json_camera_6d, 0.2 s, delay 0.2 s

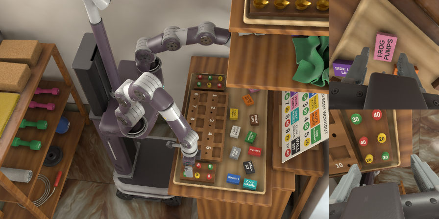R 116 242 1689, 10 57 81, -17 82 -55, 94. L 471 -139 2018, 14 56 81, 28 76 -58, 54. Base. Camera 2443, -10 -58 -81
{"right": {"position": [0.116, 0.242, 1.689], "rotation": [0.981, 0.082, -0.174, -0.167, 0.816, -0.554], "gripper": 0.094}, "left": {"position": [0.471, -0.139, 2.018], "rotation": [0.949, -0.309, 0.054, 0.282, 0.765, -0.579], "gripper": 0.054}, "base": [0.000, 0.000, 0.000]}

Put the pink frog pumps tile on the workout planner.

{"right": {"position": [0.115, 0.242, 1.689], "rotation": [0.981, 0.083, -0.173, -0.166, 0.816, -0.553], "gripper": 0.094}, "left": {"position": [0.477, -0.137, 2.022], "rotation": [0.943, -0.326, 0.066, 0.302, 0.756, -0.580], "gripper": 0.054}, "base": [0.000, 0.000, 0.000]}
